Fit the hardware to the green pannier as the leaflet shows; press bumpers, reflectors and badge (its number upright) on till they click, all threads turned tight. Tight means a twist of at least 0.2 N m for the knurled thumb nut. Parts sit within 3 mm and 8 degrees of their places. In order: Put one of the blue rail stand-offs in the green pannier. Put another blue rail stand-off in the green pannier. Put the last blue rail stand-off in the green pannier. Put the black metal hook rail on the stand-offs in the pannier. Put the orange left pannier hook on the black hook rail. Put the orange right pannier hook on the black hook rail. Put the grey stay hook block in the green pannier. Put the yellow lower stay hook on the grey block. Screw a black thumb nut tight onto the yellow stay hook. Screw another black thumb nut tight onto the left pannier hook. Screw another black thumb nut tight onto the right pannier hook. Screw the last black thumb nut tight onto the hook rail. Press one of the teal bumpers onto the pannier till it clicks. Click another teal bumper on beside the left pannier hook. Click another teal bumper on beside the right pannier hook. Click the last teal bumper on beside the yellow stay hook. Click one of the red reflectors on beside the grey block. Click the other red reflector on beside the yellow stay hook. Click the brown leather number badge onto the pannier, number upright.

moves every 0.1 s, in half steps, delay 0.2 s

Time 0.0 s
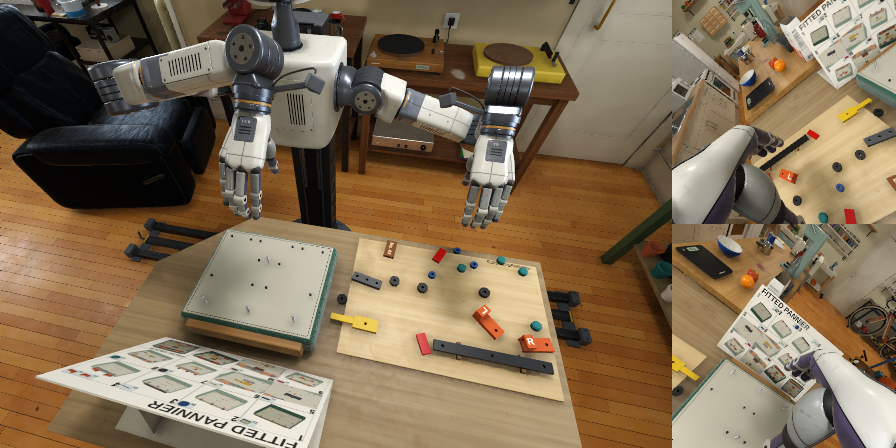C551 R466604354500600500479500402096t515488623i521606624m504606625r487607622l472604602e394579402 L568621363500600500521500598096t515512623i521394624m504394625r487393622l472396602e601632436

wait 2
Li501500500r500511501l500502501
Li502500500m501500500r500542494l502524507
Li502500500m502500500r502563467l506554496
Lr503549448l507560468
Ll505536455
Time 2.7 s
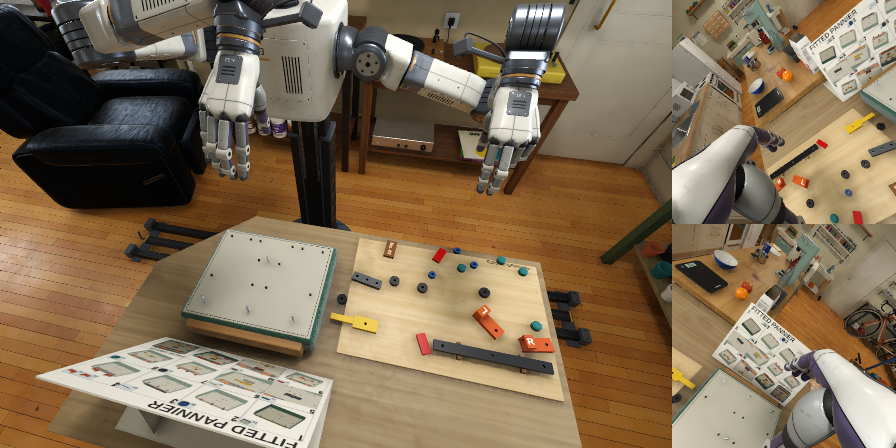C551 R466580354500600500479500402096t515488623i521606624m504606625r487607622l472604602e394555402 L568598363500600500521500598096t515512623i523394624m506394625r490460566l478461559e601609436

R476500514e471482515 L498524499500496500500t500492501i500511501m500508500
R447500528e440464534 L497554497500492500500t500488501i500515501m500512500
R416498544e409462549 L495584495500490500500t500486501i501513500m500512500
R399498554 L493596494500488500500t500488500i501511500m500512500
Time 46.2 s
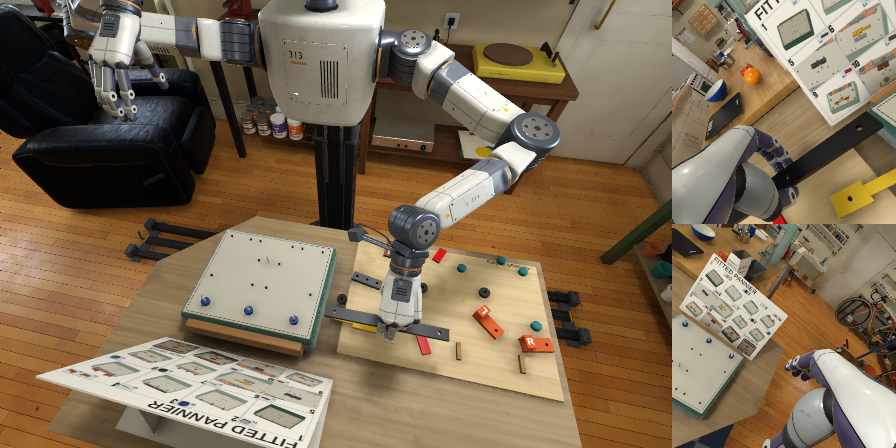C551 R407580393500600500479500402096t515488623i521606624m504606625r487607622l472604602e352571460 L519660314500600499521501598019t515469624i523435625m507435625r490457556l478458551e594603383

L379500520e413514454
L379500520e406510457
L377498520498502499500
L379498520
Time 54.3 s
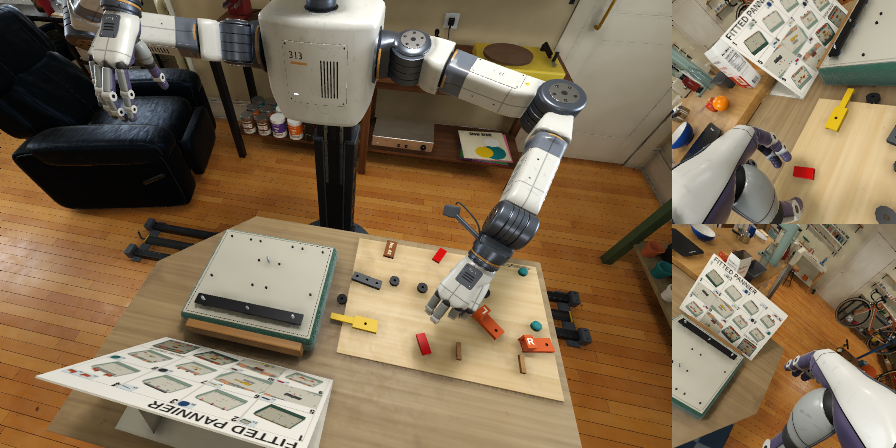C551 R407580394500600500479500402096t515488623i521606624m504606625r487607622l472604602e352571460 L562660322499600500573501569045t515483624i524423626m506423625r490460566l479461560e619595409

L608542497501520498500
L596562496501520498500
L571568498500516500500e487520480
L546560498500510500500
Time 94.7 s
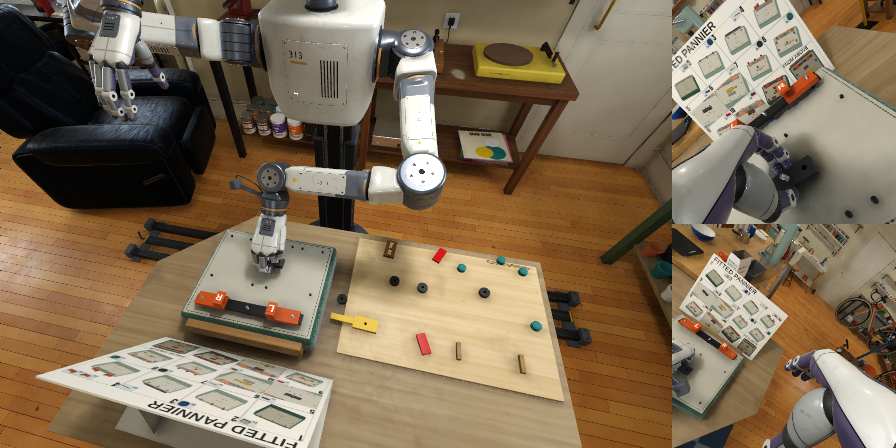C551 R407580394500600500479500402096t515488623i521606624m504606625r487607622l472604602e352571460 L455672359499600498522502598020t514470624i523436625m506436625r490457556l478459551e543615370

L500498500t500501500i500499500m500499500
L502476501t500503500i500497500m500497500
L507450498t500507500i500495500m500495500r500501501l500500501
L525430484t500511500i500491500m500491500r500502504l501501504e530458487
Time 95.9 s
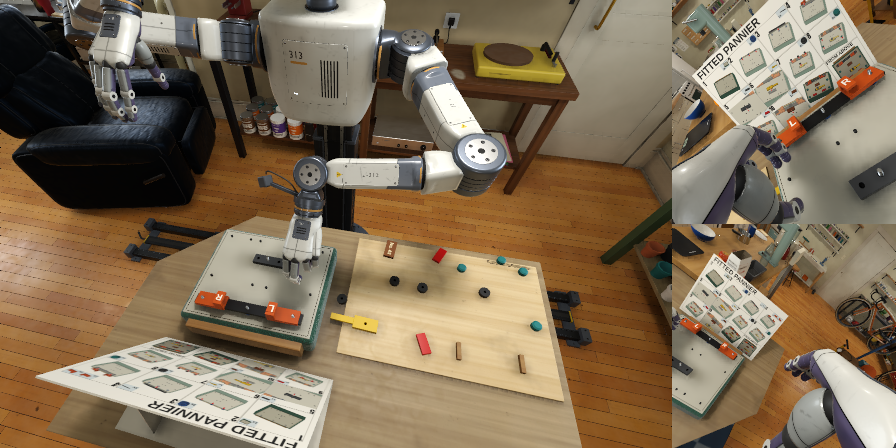C551 R407580393500600500479500402096t515488623i521606624m504606625r487607622l472604602e352571460 L482656343499600499523501597045t515484624i523424625m506423625r490459564l478460558e571602371

L593512444r500501501
L590526447e564494533
L583542449501502498500
L574560453
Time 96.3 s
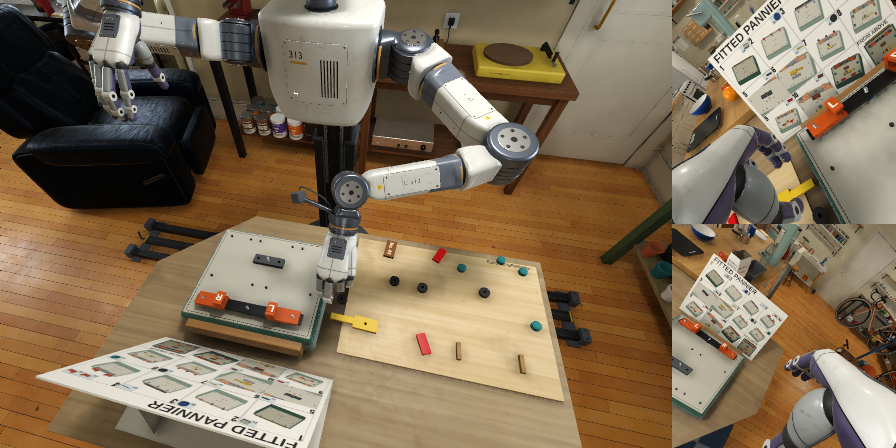C551 R407580394500600500479500402096t515488623i521606624m504606625r487607622l472604602e352571460 L500659332499600499524501597045t515484624i523424625m506423625r490460566l479460559e587601378

L564572461
L551570472500500500500
L536556480
L520532489500500500500
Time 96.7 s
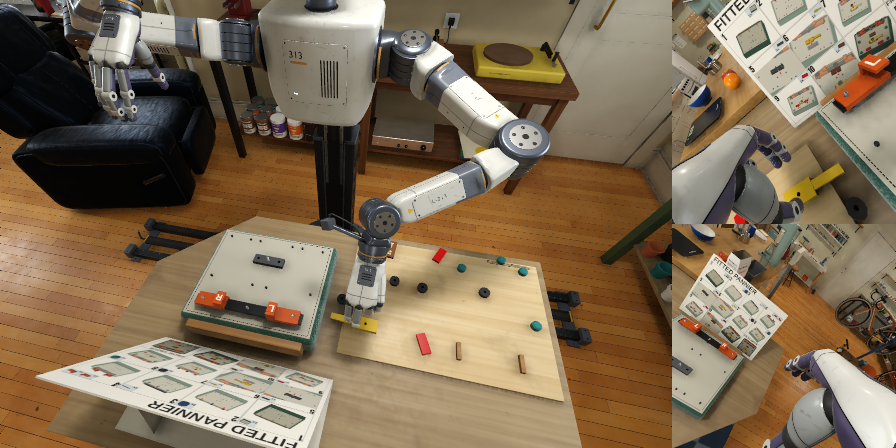C551 R407580393500600500479500402096t515488623i521606624m504606625r487607622l472604602e352571460 L513671324500600500525500597045t515484624i523424625m506423625r490460566l479460559e593605383

hold
hold
hold
hold
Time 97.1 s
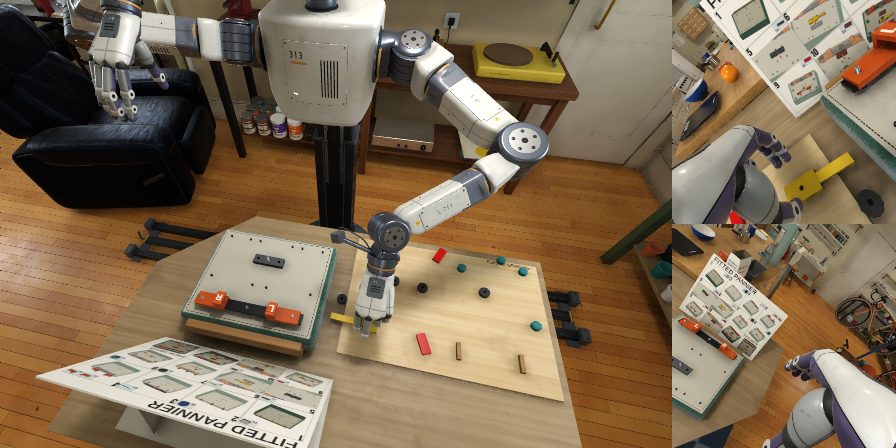C551 R407580393500600500479500402096t515488623i521606624m504606625r487607622l472604602e352571460 L515675323500600500525500597045t515484624i523424625m506423625r490460566l479460559e594606384

L498518501
L498536501
L498550501e488516497
L500550500
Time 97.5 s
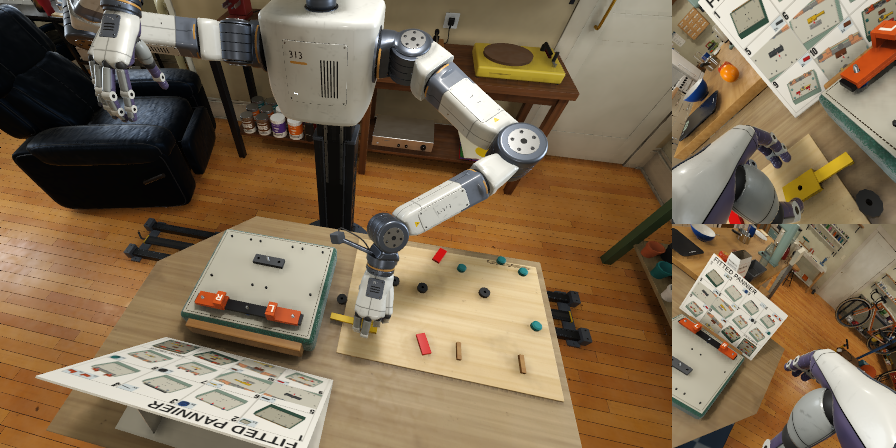C551 R407580394500600500479500402096t515488623i521606624m504606625r487607622l472604602e352571460 L515679323500600500525500597045t515484624i523424625m506423625r490460566l479460559e593608384

L499542502t500495500i500502500m500502500
L499532502i501504500m500504500
Lt500489500i501512500m500512500
L500506500500498500500t500493500i500508500m500508500
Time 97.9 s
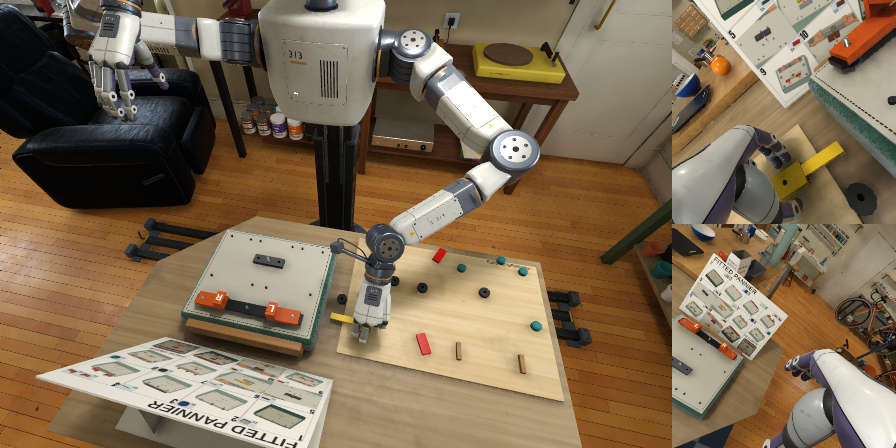C551 R407580393500600500479500402096t515488623i521606624m504606625r487607622l472604602e352571460 L515687323500600500525500597040t515480624i523426625m506425625r490460566l479460559e591611383

Lt501492499i499504499m500503499r500500499l500500499
Lt502484496i499506498m500505497r500500497l500500497
Lt502478493i499509497m500509496
L502500499t502479494r500500497l501500498
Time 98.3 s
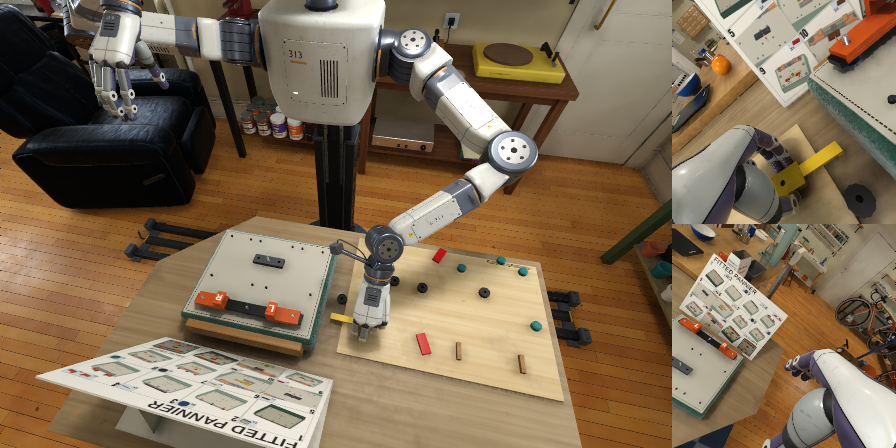C551 R407580394500600500479500402096t515488623i521606624m504606625r487607622l472604602e352571460 L514687323500600500524500597028t515475624i524432625m506432625r490460565l479460559e591611383

L500476500500502500500i499510497m500509497r500500497l501499498
L500450500i499510498r500500497l500500498
L500436500r500500497l500500498
L502444501r500500497l500500498
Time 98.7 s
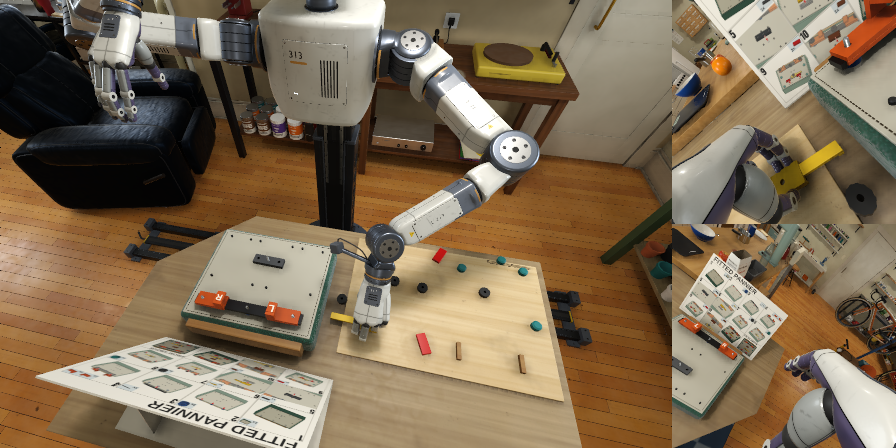C551 R407580393500600500479500402096t515488623i521606624m504606625r487607622l472604602e352571460 L514683323500600500525500597026t515473624i524432625m506432624r491460561l479460555e592609383

L500466500
L501486498r500499498l500499498
hold
L500500500
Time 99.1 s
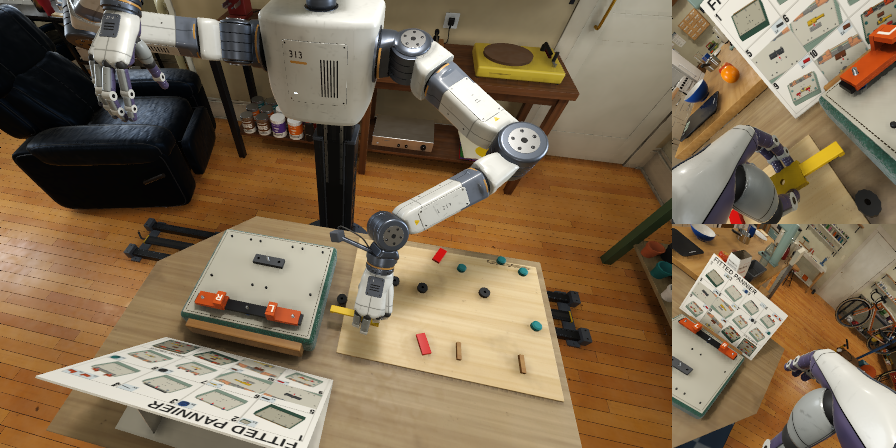C551 R407580394500600500479500402096t515488623i521606624m504606625r487607622l472604602e352571460 L515675323500600500525500597026t515473624i524432625m507432624r491460558l479460553e594606384

Lr499499499l500499499
L490490506
L476472514e490486489
L454450525499498502500r500498499
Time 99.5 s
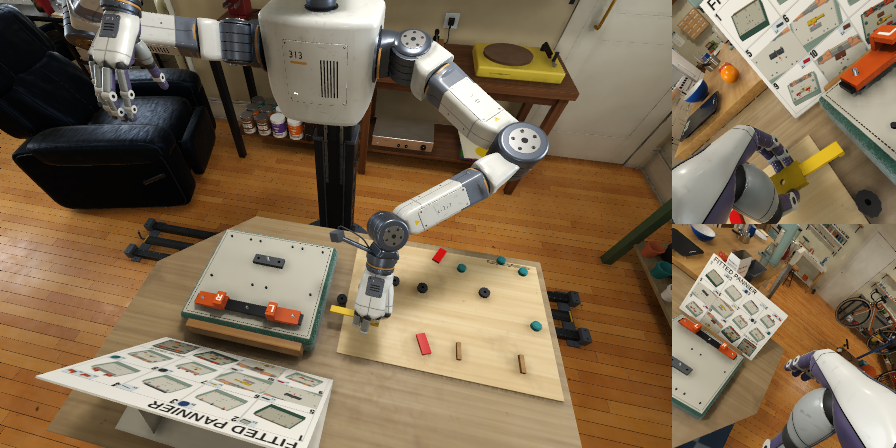C551 R407580394500600500479500402096t515488623i521606624m504606625r487607622l472604602e352571460 L514675323500600500525500597026t515473624i524432625m507432624r490459557l478458551e593606383

L439434536
L424432544499498502500
L415438550499498502500
L408454552e437492463
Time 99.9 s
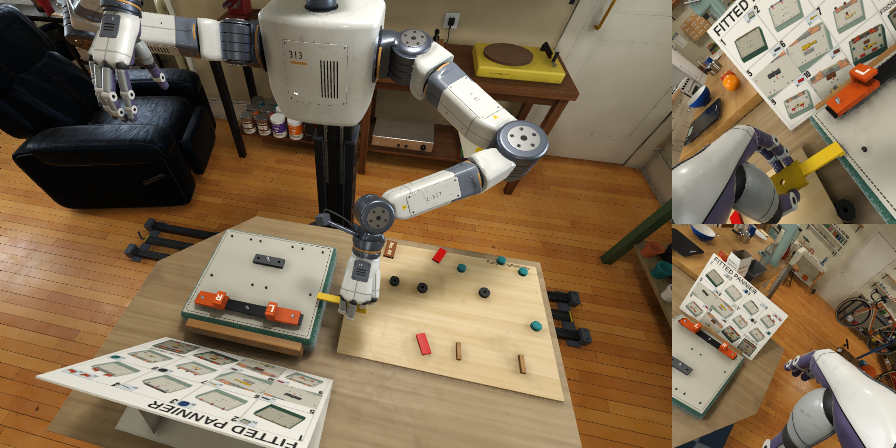C551 R407580393500600500479500402096t515488623i521606624m504606625r487607622l472604602e352571460 L503663330499600499524501597026t515473624i524432625m507432624r490457556l478458551e589603380

L405468556501498502500e429494463
L402482557
L400492559499498502500
L399498561
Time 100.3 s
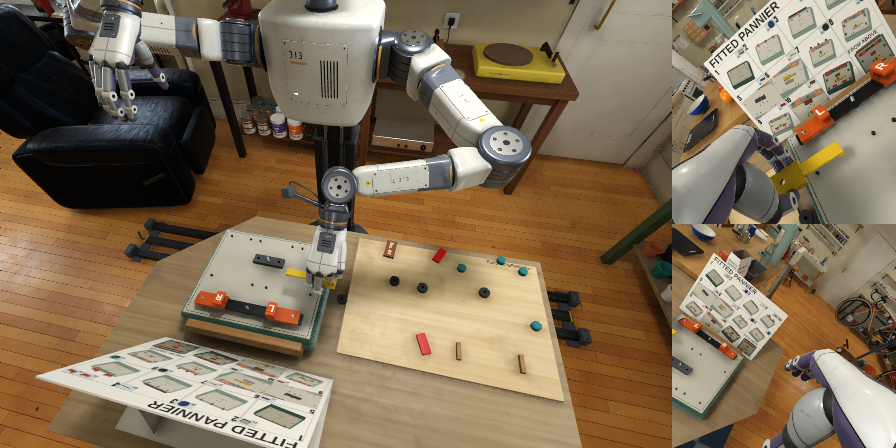C551 R407580393500600500479500402096t515488623i521606624m504606625r487607622l472604602e352571460 L487656339497600499523501597026t515473624i524432625m507432624r490457556l478458551e579602374

L399502561499498502500e400514478
L400508559e394516485
L402520557499498502500e401522493
L419534549e413530502
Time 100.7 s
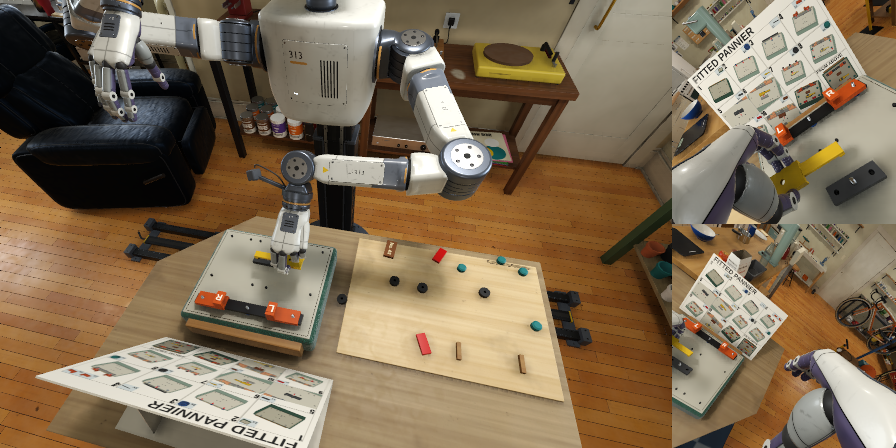C551 R407580393500600500479500402096t515488623i521606624m504606625r487607622l472604602e352571460 L467656351496600499521502598026t515473624i524432625m507432624r490457556l478458551e561605369

L448546532499500502500e445528506
L475542516499500502500
hold
L500506500
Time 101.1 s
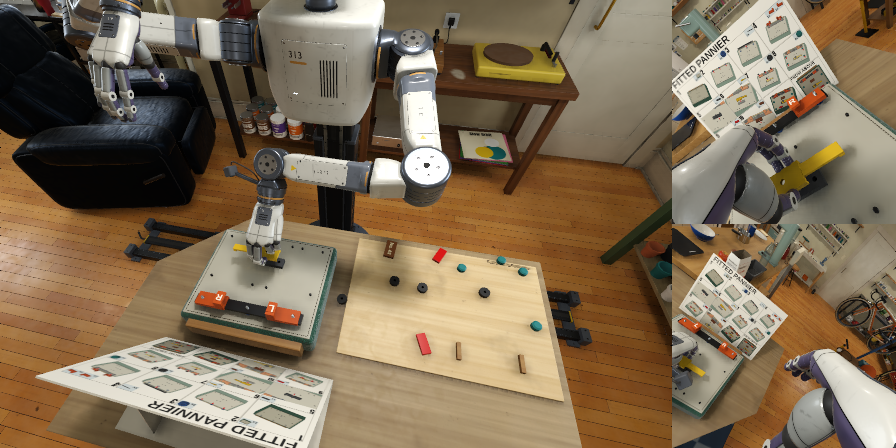C551 R407580394500600500479500402096t515488623i521606624m504606625r487607622l472604602e352571460 L453663359496600499521502598026t515473624i524432625m507432624r490457556l478458551e544610369

hold
hold
hold
L501504498502500499500t502482495i499509498m499508498
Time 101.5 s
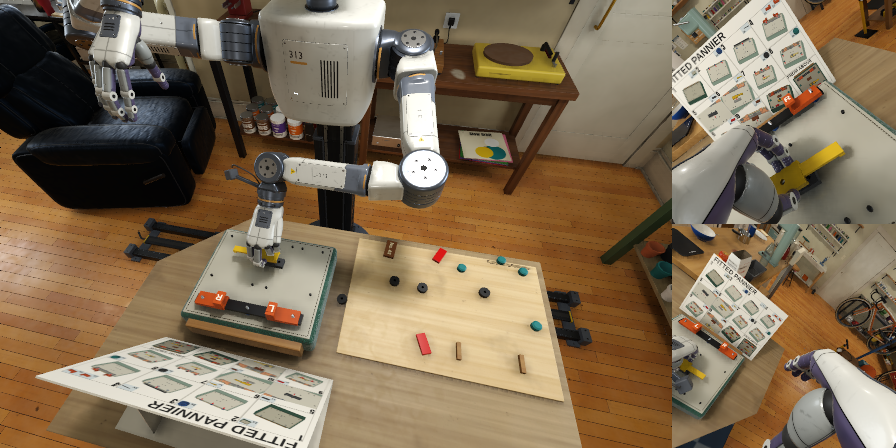C551 R407580393500600500479500402096t515488623i521606624m504606625r487607622l472604602e352571460 L453665360495600499521503598026t515473624i524432625m507432624r490457556l478458551e543612369

L501508498504502499500t502483496i499508498
L501510498504502499500t502484496m499507498
L500512500t502486496i499508498
L500512500t502487496i499507498m500506498
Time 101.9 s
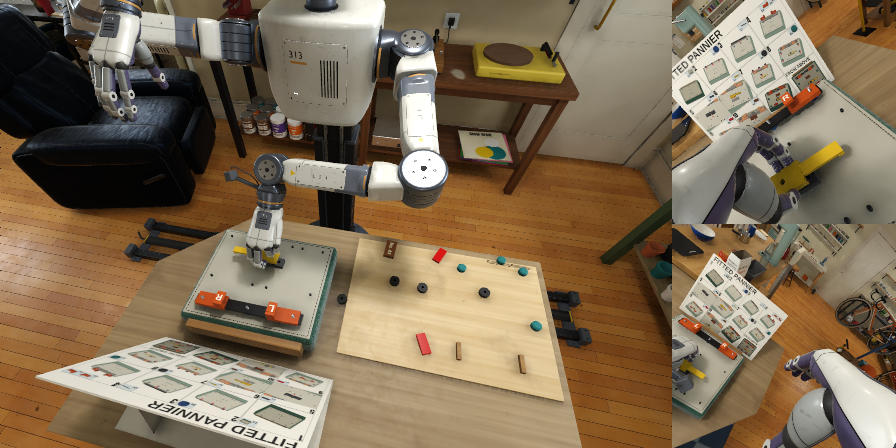C551 R407580393500600500479500402096t515488623i521606624m504606625r487607622l472604602e352571460 L453666360496600501522500598026t515473624i524432625m506432625r490457556l478458551e543612369

L500512500t502487497
L500512500t501488497i499506498
L500512500t501487497i499507498
L500512500
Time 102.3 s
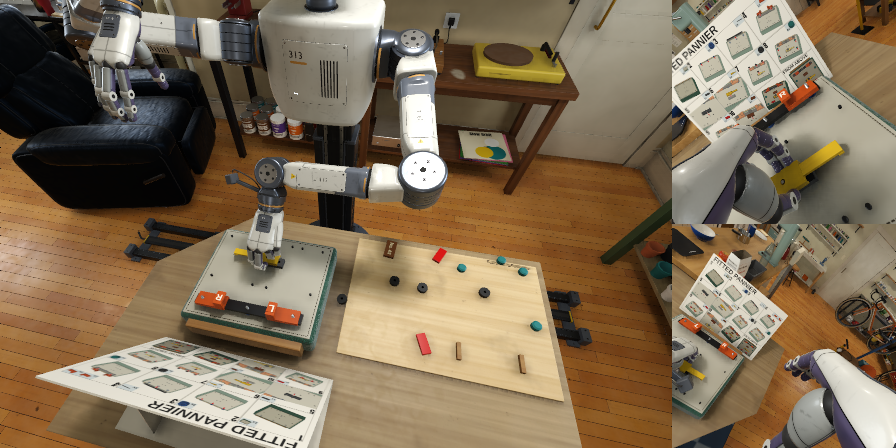C551 R407580393500600500479500402096t515488623i521606624m504606625r487607622l472604602e352571460 L453668360496600501522500598026t515474624i524432625m506432625r490457556l478458551e543613370

L500512500t501484496i499509498m500508498
hold
hold
Li499508498
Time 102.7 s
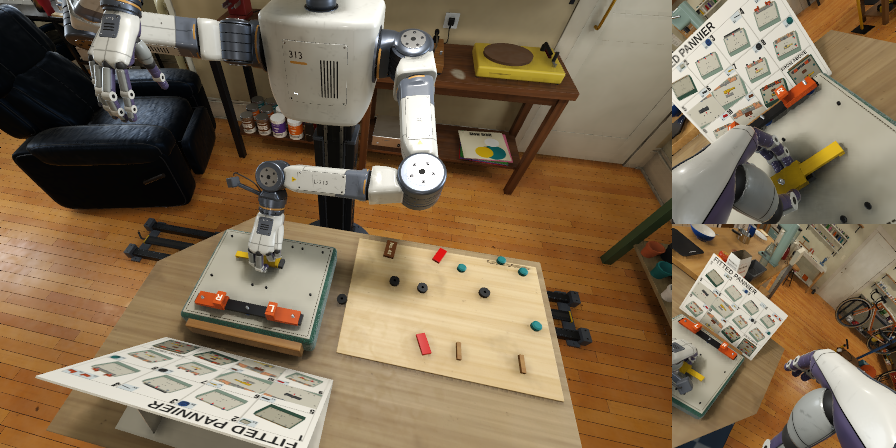C551 R407580394500600500479500402096t515488623i521606624m504606625r487607622l472604602e352571460 L453670360496600501522500598026t515473624i524432625m506432625r490457556l478458551e543615370

Lt501485496m499507498
Lt501486496i499507498
Lt501493498i499504499m500503499
Lt501500500i500501500m501500500
Lt500502500i500498500m501498500
Lt500504500i500496500m500496500
L502488501t500501500i500498500m500498500
L502460499t500504500i500496500m500496500r500500501l500500501
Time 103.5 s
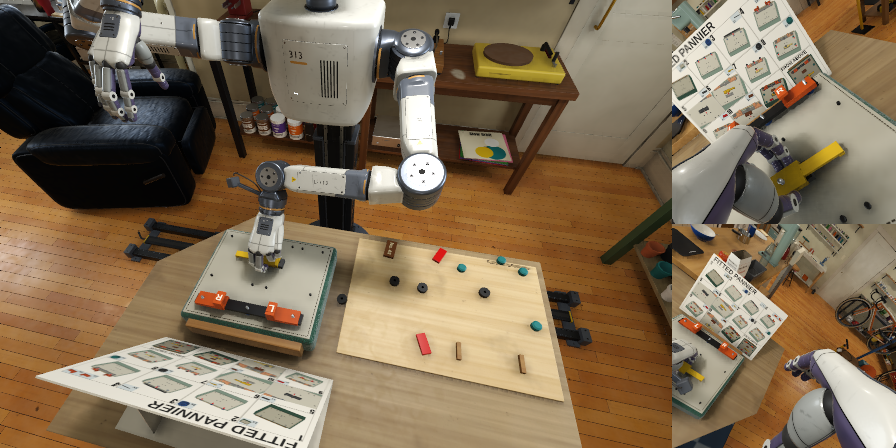C551 R407580393500600500479500402096t515488623i521606624m504606625r487607622l472604602e352571460 L453671360496600501522500598031t515476624i524430625m507430625r490457556l478458551e543615370

L519438497m500496500r500502504l501502503
L549432494i500497500r500501503l500501503e551458488
L581444492t500502500r500502506l500502505e578460494
L602466489501500498500l500501503e598470503
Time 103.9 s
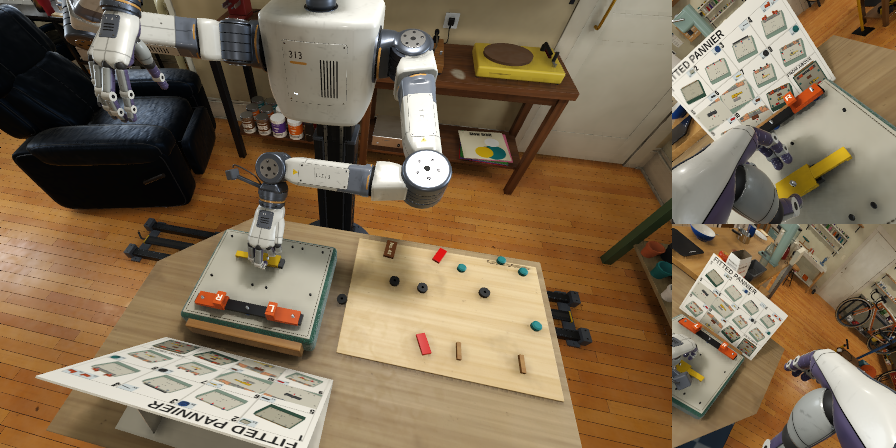C551 R407580393500600500479500402096t515488623i521606624m504606625r487607622l472604602e352571460 L457661359496600501522500598039t515480624i524426625m507425625r490459559l478460554e547610369

L610486489r500500504l500500503e606484515
L612496490501500498500i499500500r500500502l501500502e609486524
L612500492r500500502e611486533
L612502492501500498500r500500502l500500501e611484541
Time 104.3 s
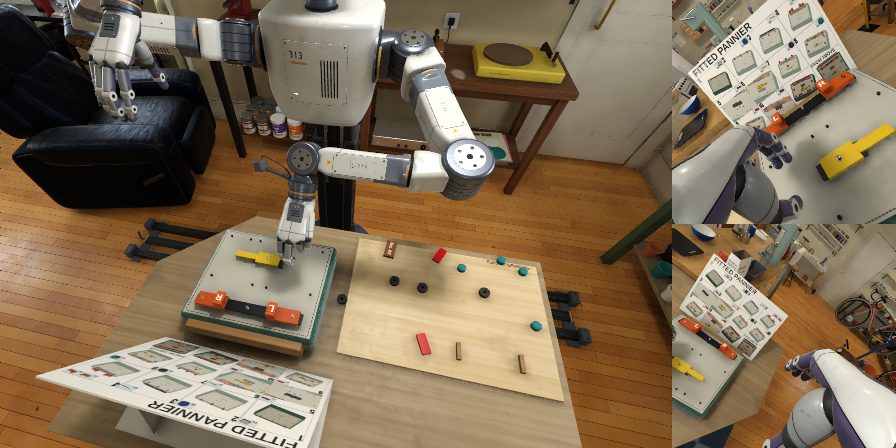C551 R407580393500600500479500402096t515488623i521606624m504606625r487607622l472604602e352571460 L478656357496600501522500598041t515481624i524426625m507425625r490459564l478460558e568605371

L612500490l500500501e609484551
L612500490501500498500r500500501e607482559
L612502490e603476566
L612504490501498498500
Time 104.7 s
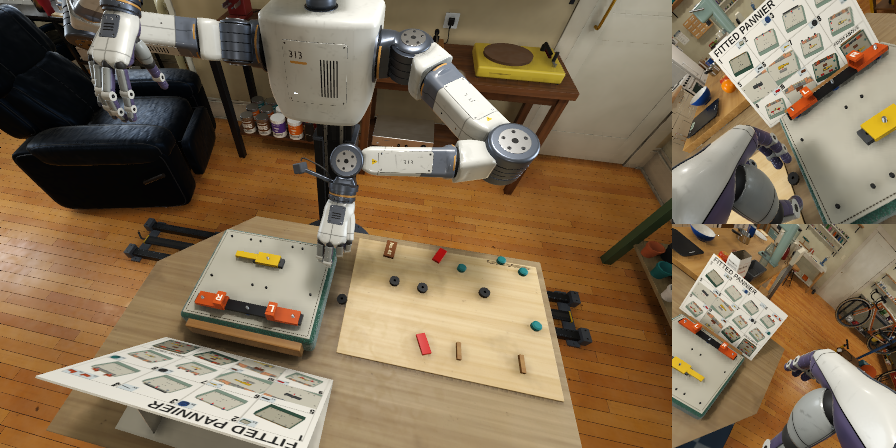C551 R407580393500600500479500402096t515488623i521606624m504606625r487607622l472604602e352571460 L500656355497600501522500598041t515481624i523426625m507425625r490459566l478460559e590602380

L610512491499498498500
L605528492
L597548492501500498500
L587566492501500498500
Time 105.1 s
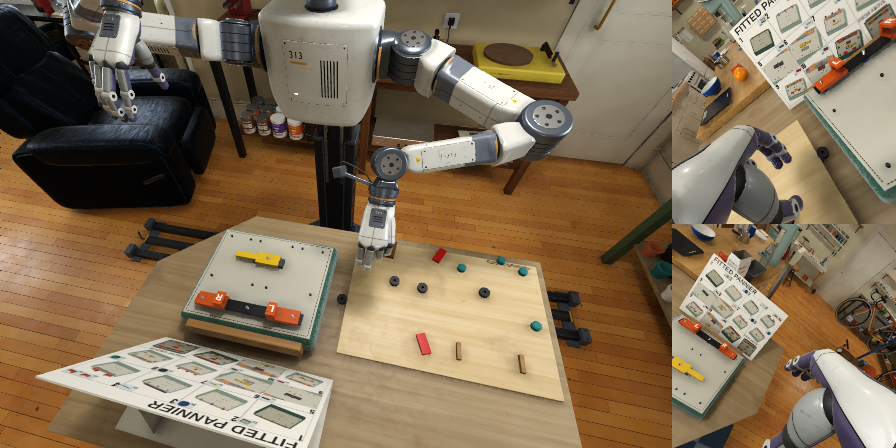C551 R407580394500600500479500402096t515488623i521606624m504606625r487607622l472604602e352571460 L522659354498600500521500598041t515481624i523426625m507425625r490460566l479461559e609598396

L570572493
L551566495
L530546497501500498500
L513522499
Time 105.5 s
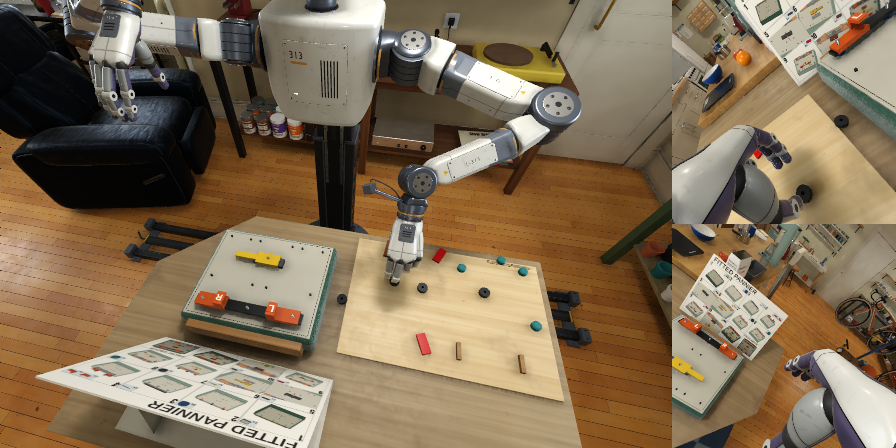C551 R407580394500600500479500402096t515488623i521606624m504606625r487607622l472604602e352571460 L535670352499600500521500598041t515481624i523426625m507425625r490460566l479461559e615599405

hold
L500500500
hold
L500502500
L500516500
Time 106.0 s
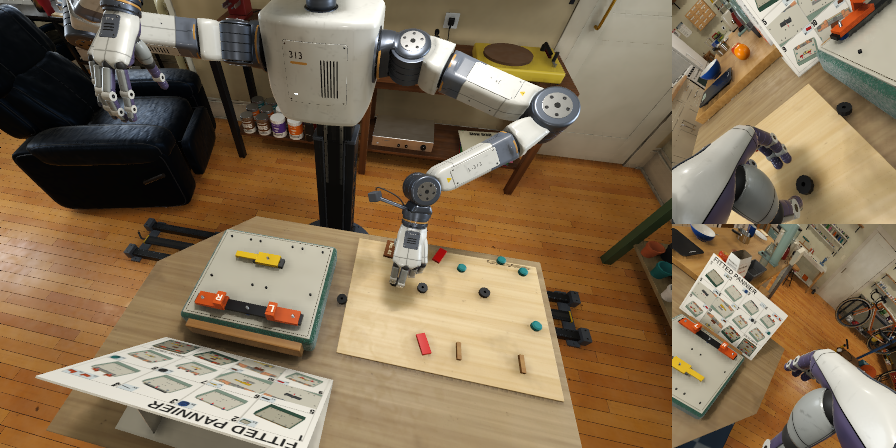C551 R407580394500600500479500402096t515488623i521606624m504606625r487607622l472604602e352571460 L538675352500600501521499598041t515481624i523426625m507425625r490460566l479461559e617600407

L498534499498500499500e492508490
L498548499
L499552498i500499500
L500544500t500496500i500502500m500502500r500500499
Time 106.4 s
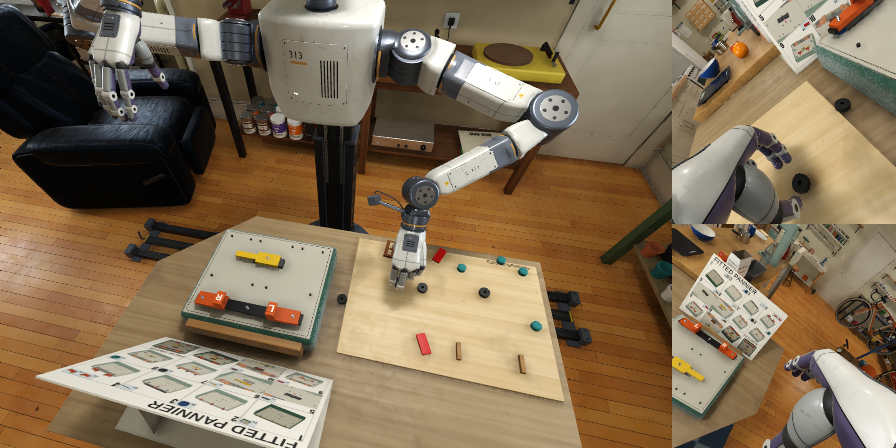C551 R407580394500600500479500402096t515488623i521606624m504606625r487607622l472604602e352571460 L538680352500600500521500598041t515481624i523426625m507425625r490460566l479461559e615601405

L500530500i500504500m500505500r499500500
L502514501t500489500i500511500m500512500
Lt500490500i500511500m500511500
L500500500500498500500t500498500i500501500m500501500
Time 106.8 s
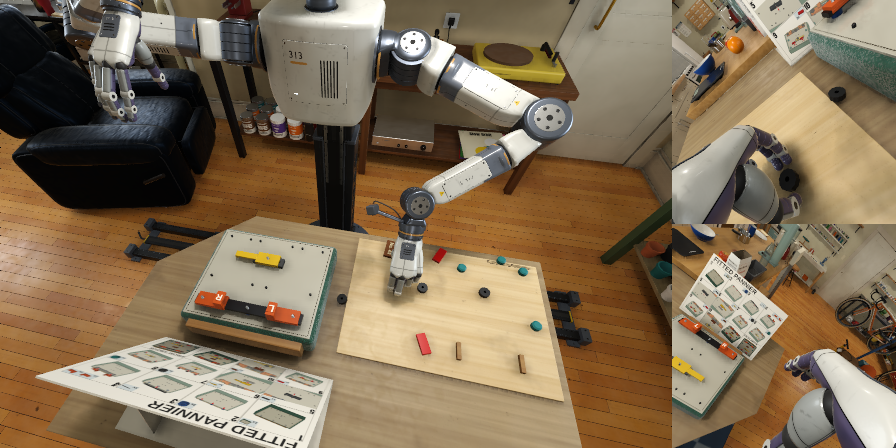C551 R407580393500600500479500402096t515488623i521606624m504606625r487607622l472604602e352571460 L538687352500600500521500598030t515476624i523431625m507431625r490460566l479461559e614604404

Lt501493498i500502499m500502498r501500498l501500498
Lt501487496i499504498m499505497r501500497
L500496500500502500500t501489497i499506498l501500497
L500472500t500490497i499506498m500506498r500500497
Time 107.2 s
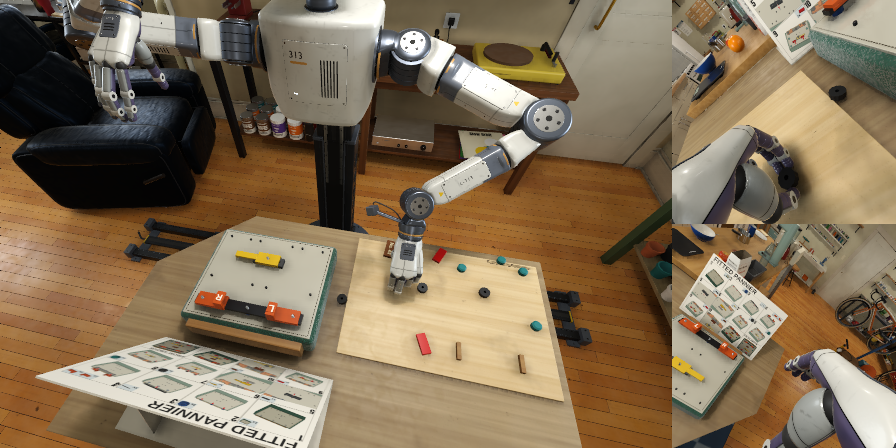C551 R407580393500600500479500402096t515488623i521606624m504606625r487607622l472604602e352571460 L538687352500600500520500598021t516470623i524434625m506435624r490460564l479460558e614604404

L500446500r500500497l500500498
L500436500r500500497l500500498
L499444502r500500497l500500498
L500466500
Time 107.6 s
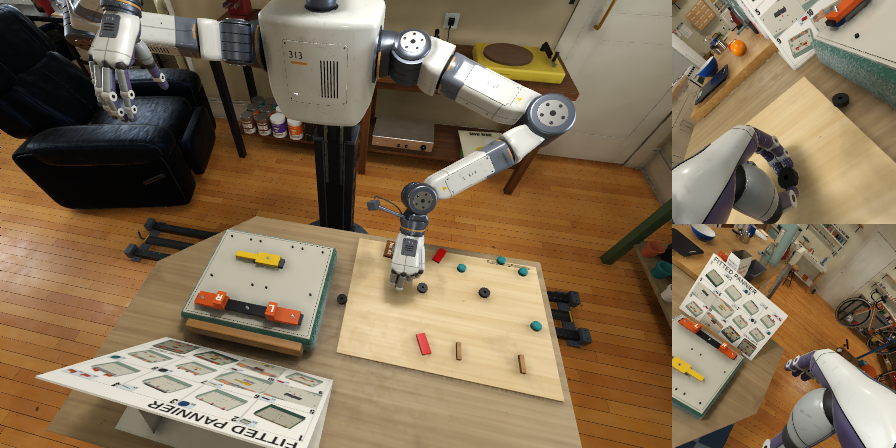C551 R407580393500600500479500402096t515488623i521606624m504606625r487607622l472604602e352571460 L538679352500600500521500598020t515470623i523435624m507435624r490460561l479460555e616601406

Lt501489498r500499497l500499498
hold
hold
Lr499499499l500499499
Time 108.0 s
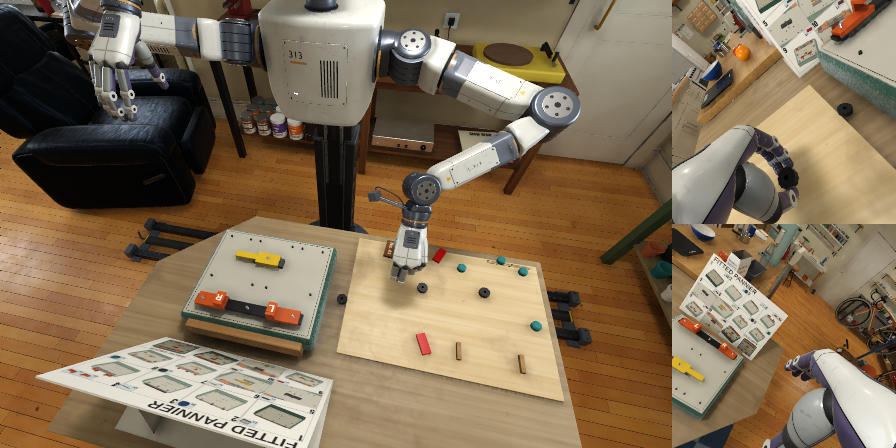C551 R407580393500600500479500402096t515488623i521606624m504606625r487607622l472604602e352571460 L538674352500600500521500598020t515470624i523435624m507436624r491459557l479460552e617599407

L489490501
L472472503
L448452503t500489497m499504499r500499499e480496466
L429436504e468496450
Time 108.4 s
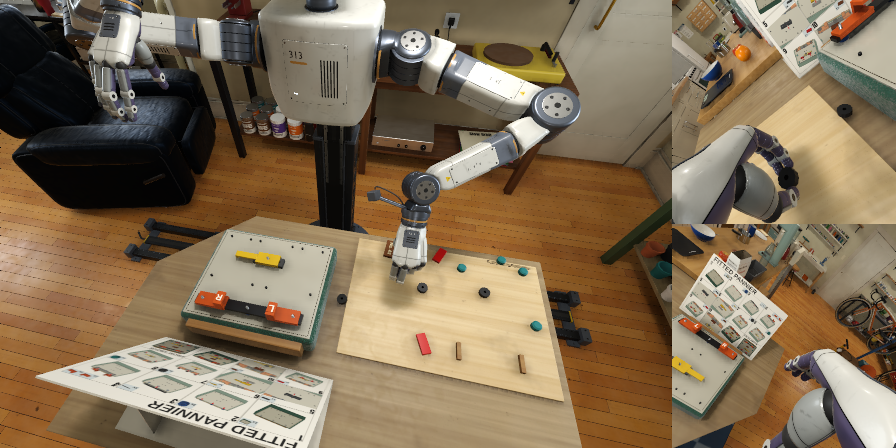C551 R407580394500600500479500402096t515488623i521606624m504606625r487607622l472604602e352571460 L537673352500600500521500598020t515470624i523435624m507436624r490458557l478459552e616599406

L411434508499500502500e451498435
L400442509t501488497i499507499m500506499e437504426
L394458510e422510420
L388470508e406510416
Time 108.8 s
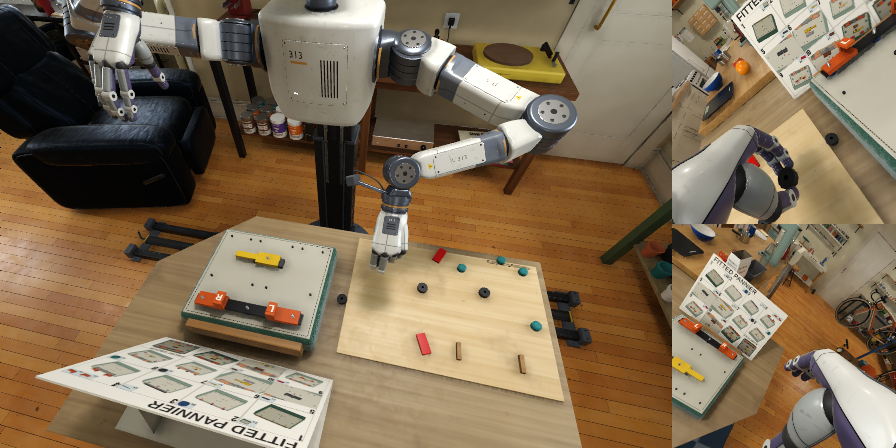C551 R407580394500600500479500402096t515488623i521606624m504606625r487607622l472604602e352571460 L520660354499600499521501598020t515470624i523435625m506435625r490458556l478459551e607599394

L388486510502500501500
L386494509
L386498509
L383500511e383518449
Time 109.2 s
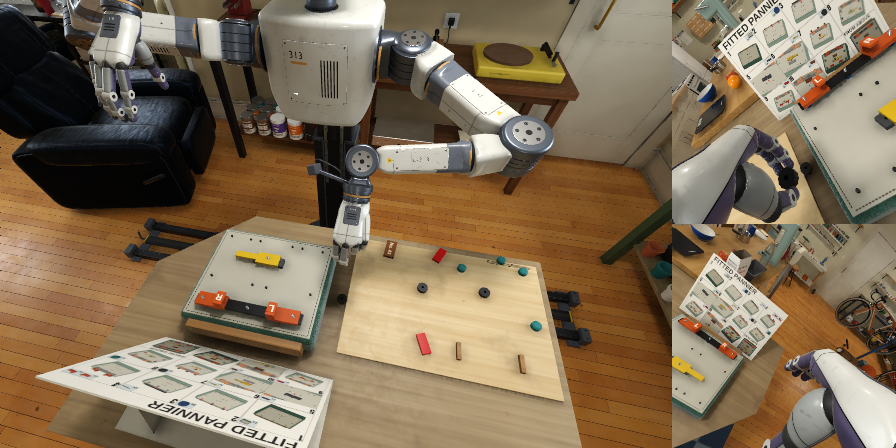C551 R407580393500600500479500402096t515488623i521606624m504606625r487607622l472604602e352571460 L498656355499600500521500598020t515470624i523435625m506436625r490458556l478459551e587602378

L385500511e381514458
L385500511499500502500e382510467
L385504511e382512477
L386512509e381516488
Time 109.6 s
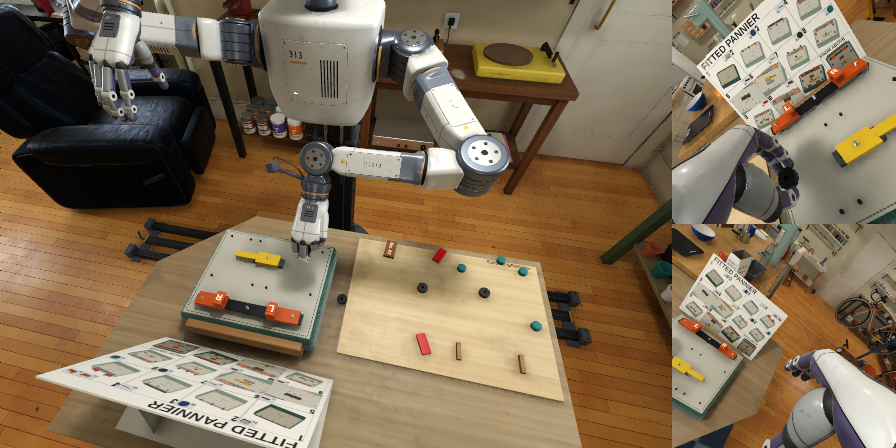C551 R407580393500600500479500402096t515488623i521606624m504606625r487607622l472604602e352571460 L475656358499600500521500598020t515470624i523435625m506436625r490458556l478459551e564606370

L405526508e402520497
L438540507
L472538503
L492522500
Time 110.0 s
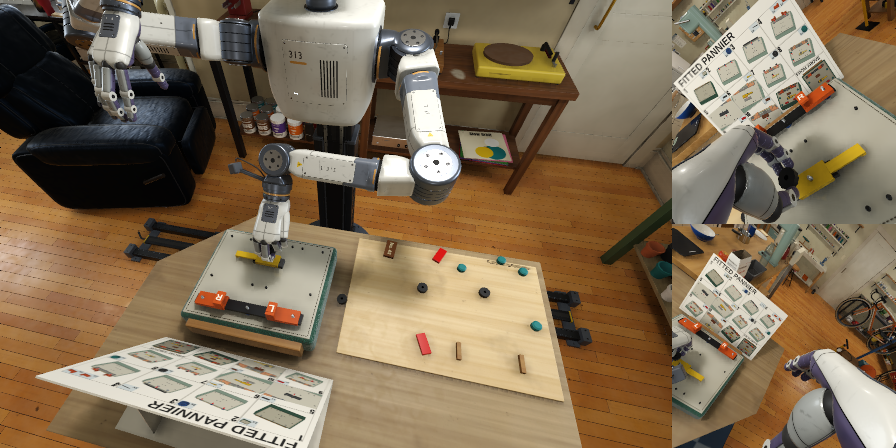C551 R407580393500600500479500402096t515488623i521606624m504606625r487607622l472604602e352571460 L456661359499600501521500598020t515470624i523435625m506436625r490458556l478459551e545609368

hold
hold
L500500500
hold
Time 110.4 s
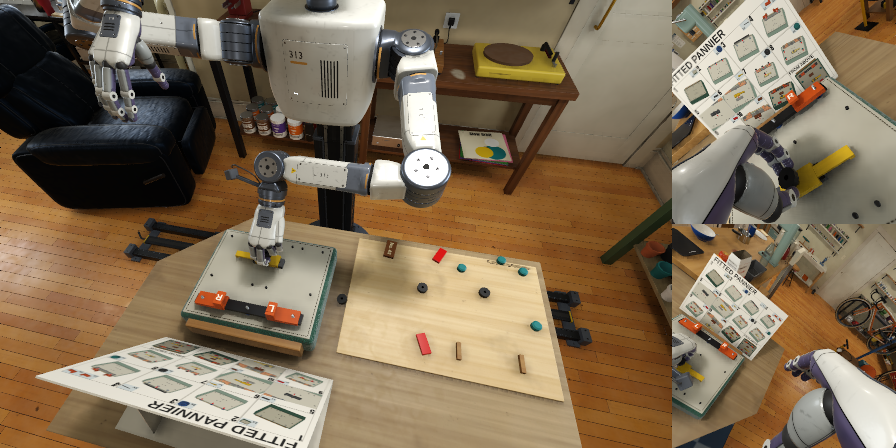C551 R407580393500600500479500402096t515488623i521606624m504606625r487607622l472604602e352571460 L455664359498600500521500598020t515470624i523435625m506436625r490458556l478459551e543611369

L500504500499500498500
L500506500495500495500
L500508500
L500508500
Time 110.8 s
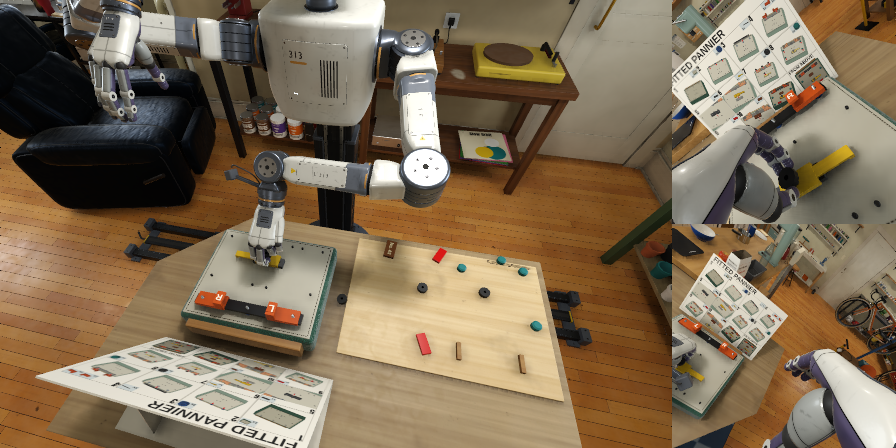C551 R407580393500600500479500402096t515488623i521606624m504606625r487607622l472604602e352571460 L455664359500600499521501598020t515470624i523435625m506436625r490458556l478459551e543611369

L499512502
L500512500
L500512500
L500510500t500488496m500506497r500499500
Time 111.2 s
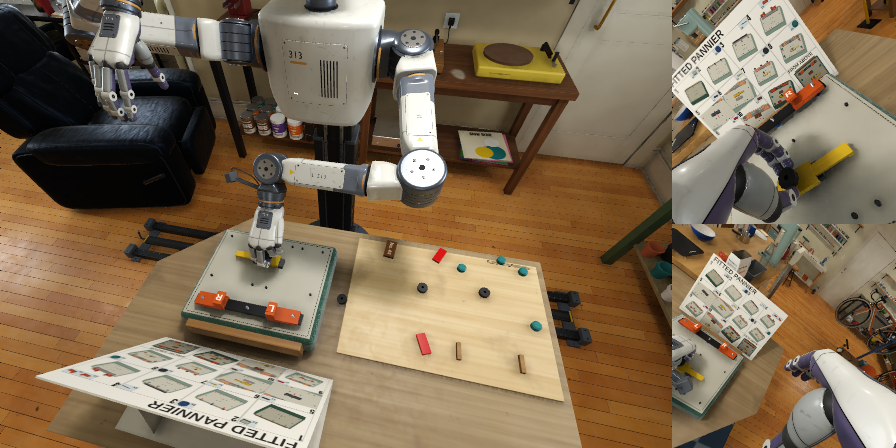C551 R407580393500600500479500402096t515488623i521606624m504606625r487607622l472604602e352571460 L455666359501600498521502598020t515470624i523435625m506436625r490458556l478459551e542612369

hold
L500500500
hold
hold
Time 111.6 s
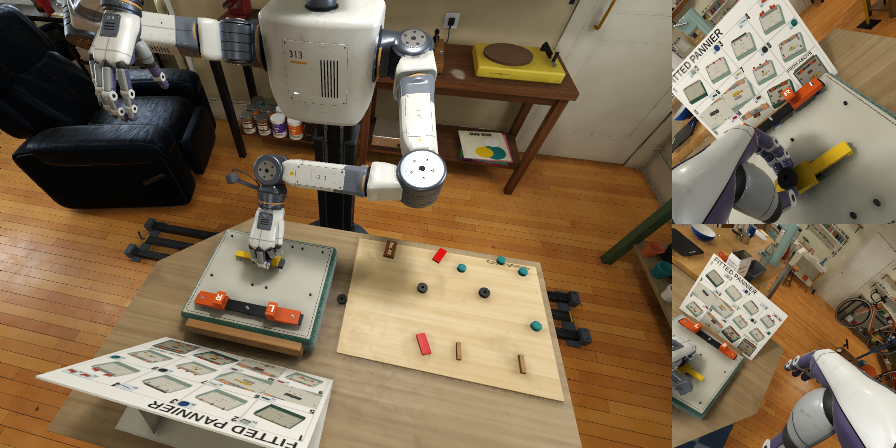C551 R407580394500600500479500402096t515488623i521606624m504606625r487607622l472604602e352571460 L455667359500600498521502598020t515470624i523435625m506436625r490457556l478459551e542612369

hold
hold
hold
L500500500500530500500
L502500501500558500500
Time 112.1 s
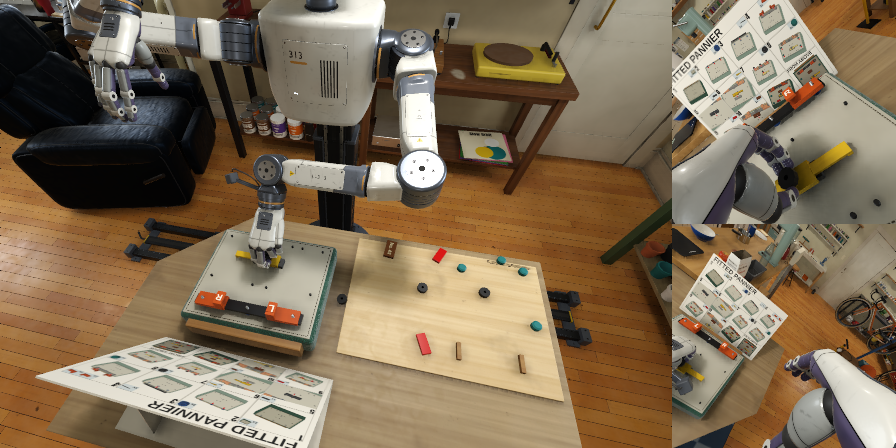C551 R407580394500600500479500402096t515488623i521606624m504606625r487607622l472604602e352571460 L455667359500600498521502598020t515470624i523435625m506436625r490457556l478459551e542612369

L502500499500576500500e566472494
L502500499500578500500
L502500499502576501500
L501500498502572501500t500491498i500505499m500504499e544466497
